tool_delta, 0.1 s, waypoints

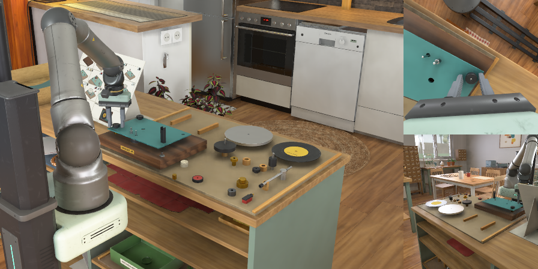R -312 696 1777, 0 100 0, -99 0 12, 37. Base. Camera 784, 0 38 92, 100 -1 0

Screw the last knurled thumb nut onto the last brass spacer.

R511466460500500487500 B500500500
